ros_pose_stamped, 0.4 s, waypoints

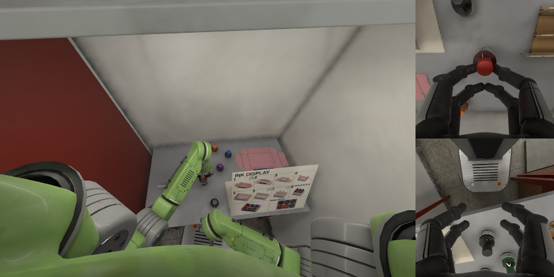R 131 -13 76, 0 0 -100, 1 100 0, 60, tips 18 -38 147, 18 37 147, -18 37 147, -18 -38 147. L 373 74 141, 2 0 -100, -20 98 0, 22, tips 18 19 146, 18 -19 146, -18 -7 142, -18 7 142. Base. Camera 101 9 882, 56 8 -82, 13 -99 0
right_pose: {position: {x: 0.1313, y: -0.0129, z: 0.0762}, orientation: {x: -0.004, y: -1.000, z: -0.001, w: 0.000}}
right_gripper: {position: 0.0597}
right_thumb: {thumb_x: 0.0184, thumb_y: -0.0383, thumb_z: 0.1466}
right_index: {index_x: 0.0184, index_y: 0.0374, index_z: 0.1468}
right_middle: {middle_x: -0.0184, middle_y: 0.0374, middle_z: 0.1468}
right_ring: {ring_x: -0.0184, ring_y: -0.0380, ring_z: 0.1467}
left_pose: {position: {x: 0.3725, y: 0.0736, z: 0.1406}, orientation: {x: -0.098, y: 0.995, z: -0.001, w: 0.007}}
left_gripper: {position: 0.0219}
left_thumb: {thumb_x: 0.0184, thumb_y: 0.0185, thumb_z: 0.1462}
left_index: {index_x: 0.0184, index_y: -0.0193, index_z: 0.1459}
left_middle: {middle_x: -0.0184, middle_y: -0.0068, middle_z: 0.1420}
left_ring: {ring_x: -0.0184, ring_y: 0.0067, ring_z: 0.1420}
base: {forward: 0.0000, left: 0.0000, turn_left: 0.000}

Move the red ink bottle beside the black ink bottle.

right_pose: {position: {x: 0.1313, y: -0.0127, z: 0.0762}, orientation: {x: -0.004, y: -1.000, z: -0.001, w: -0.001}}
right_gripper: {position: 0.0600}
right_thumb: {thumb_x: 0.0184, thumb_y: -0.0382, thumb_z: 0.1467}
right_index: {index_x: 0.0184, index_y: 0.0377, index_z: 0.1468}
right_middle: {middle_x: -0.0184, middle_y: 0.0377, middle_z: 0.1468}
right_ring: {ring_x: -0.0184, ring_y: -0.0384, ring_z: 0.1468}
left_pose: {position: {x: 0.2801, y: 0.0830, z: 0.0883}, orientation: {x: -0.098, y: 0.995, z: 0.000, w: 0.002}}
left_gripper: {position: 0.0073}
left_thumb: {thumb_x: 0.0184, thumb_y: 0.0085, thumb_z: 0.1428}
left_index: {index_x: 0.0184, index_y: -0.0041, index_z: 0.1406}
left_middle: {middle_x: -0.0184, middle_y: -0.0050, middle_z: 0.1406}
left_ring: {ring_x: -0.0184, ring_y: 0.0049, ring_z: 0.1406}
base: {forward: 0.0002, left: 0.0001, turn_left: 0.000}
